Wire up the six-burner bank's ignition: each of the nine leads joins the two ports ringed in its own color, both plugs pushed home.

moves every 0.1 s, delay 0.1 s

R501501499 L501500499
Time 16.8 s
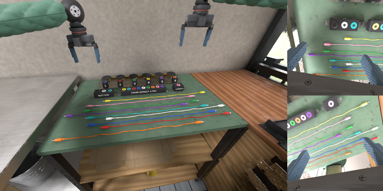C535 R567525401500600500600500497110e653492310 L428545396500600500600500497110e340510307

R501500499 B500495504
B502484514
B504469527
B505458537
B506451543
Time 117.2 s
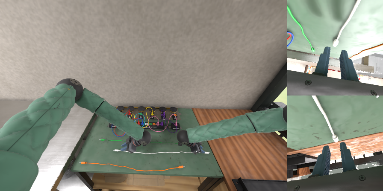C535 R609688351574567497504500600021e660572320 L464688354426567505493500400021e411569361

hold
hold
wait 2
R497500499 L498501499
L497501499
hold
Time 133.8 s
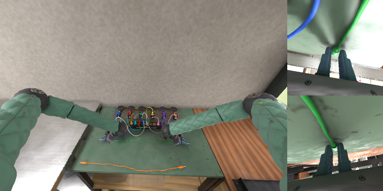C535 R587696369574567497505499600011e635576339 L421696376426567502497500400011e374574344

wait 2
R500498498 L500497498
R499491495 L501491496
R496482488 L504483489
R489473476 L509474475
R481469466502502502500e505487499 L514469464501499498500
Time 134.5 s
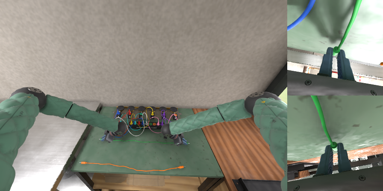C535 R586693367574567497505500600011e637574339 L421693375426567502497500400011e373571343

R469470460505505506500e503492499 L522470458501499493500
R458475463508509509500e501498500 L529476460500498488500
R448480473512512514500e499505500 L535480470500498483500
R441482485516515517500e495508502 L540482482501498478500
R438484497517517519500e494509503 L542483494501497475500
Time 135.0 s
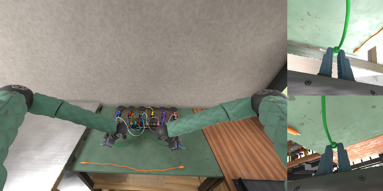C535 R567677349564577498517488598011e639571338 L435677356439579502499502400011e364566340

R438485509518517521500e491509504 L542482506501497474500
R441486522519517521500e491509504 L541481519502497474500
R447488533519517521500e492510503 L538481529502497474500
R456490545519518521500e495509501 L534480541502497474500
R466491553519518521500e500509498 L529481551502498474500
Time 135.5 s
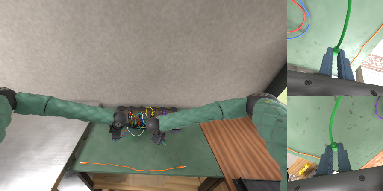C535 R535668357533594512554471579011e636576340 L457667361481598502505504400011e355564332

R476493556519517521500e504510495 L524482557503498474500
R483495556519517521500 L520484561503497473500
R488495552519516520500 L517487562503497474500e498515496
R491497548520517521500 L517489565503497474500e504518501
R494498543520517521500 L517491565503497474500e510525505
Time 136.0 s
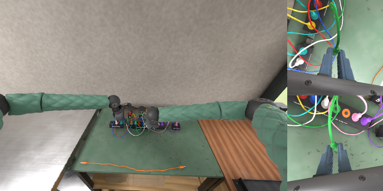C535 R522664386505592538586477546011e638583337 L469658392528596506512503401011e350567327

R498500536518515519500 L518494563502497476500e516530509
R499501530515513516500 L520497563502497479500e526533516
R500502525512510512500 L525500561502498484500e537534523
R501505519508506507500 L533504553502499490500e546528529
R501509513504503504500 L540513541502499495500e550523530
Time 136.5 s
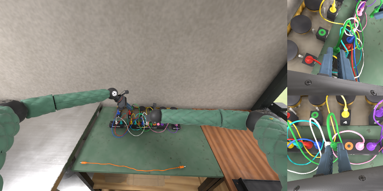C535 R519664405491577564598497517011e641595330 L480655426563577510516499401011e359581332

R502517506 L539527522e546524524
R501523501501501501500 L531537507e538526516
R500525499 L518539500e528526508
R500523498 L507533499e521523504
R499518499 L501525499e516518502
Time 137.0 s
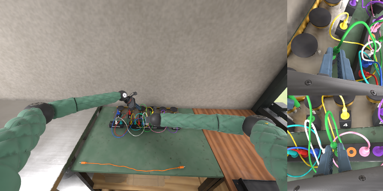C535 R519673408491574567599501513011e638602328 L496669437566574511517500401011e376592340

R500515499 L500518500e514513503
R501510499 L500511499e512510503
R501505499 L500505499e510507503
Le509505503
hold
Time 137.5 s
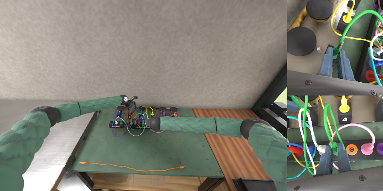C535 R519680408491574567599500514011e638605328 L497678437566574511517500401011e379597340

R500500499
hold
hold
L501500499
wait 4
R501501499 L501500499
R501503499 L501501499
R501504499 L501504499
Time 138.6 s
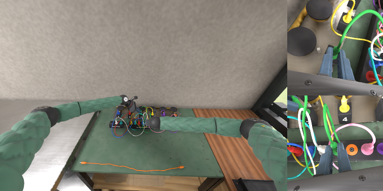C535 R519680408491574567599500514011e638605328 L497678437566574511517500401011e380597341

R500505499 L501505499
R500507499 L501506499
R500507499 L500506498
R500506498 L500505498
hold
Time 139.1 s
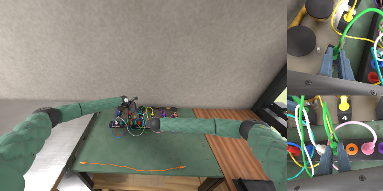C535 R519682409491574567599500514011e637607327 L497680437566574511517500401011e380599340

R500502499 L500503499500500500500
hold
hold
R500506499 L500507498
R500510499 L500511498
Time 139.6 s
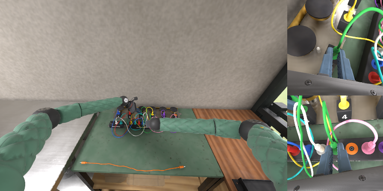C535 R519683409491574567599500514011e637607327 L497680438567573512517500401011e381600340

R500512499 L500514498
R500513499 L500515498e513507504
R500512499 L500515498
R500510499 L501512499
R500505499 L501504499
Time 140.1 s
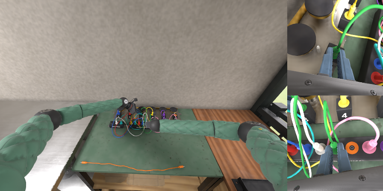C535 R519686410490572569599500513011e636610328 L497683439568573512517501401011e382602342

R500499499e499492506 L501498498
R500497499e498492506 L500497498
L500497498
R500499499 L500499498
R500501499 L500500498
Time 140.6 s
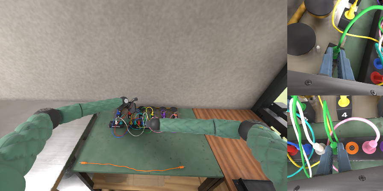C535 R519685408491574566599500514011e637607327 L497683437567574511517499401011e381600340

L500501498
R500502499
hold
hold
R500500499
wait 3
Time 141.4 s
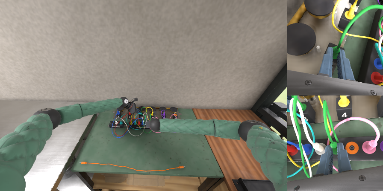C535 R519685408491574567599500514011e637608327 L497683437567574512517500401011e381601340

R500500499500500500510 L500501498500500500510
hold
hold
hold
R501499497 L499498499
R501495493 L495494498
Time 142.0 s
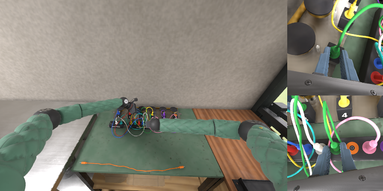C535 R519685408491574567599500514021e637608327 L497683437567574512517500401021e381601340

R502488487 L489486497
R503476479 L480475494
R506466471500499499500e515483498 L472467488500500501500e477482493
R509462464499498498500e518477497 L465464478499500502500e469476488
R512462460496496495500e519474497 L461464469499500505500e465470485
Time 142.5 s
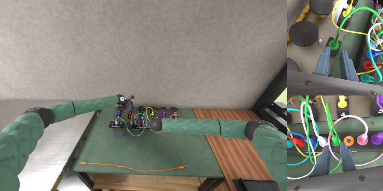C535 R520675400491574567599500514021e642604325 L489673434566574512517501401021e371595336

R515470459491492490500e516468501 L460473460499501512500e467464486
R517481462487487485500e510464506 L462483456498502519500e475462491
R517489466484484482500e504464510 L465491457498503523500e485464496
R517494468482483480500e497466514 L467496458497503525500e492466500
R517498470481483479500 L469499458497502526500
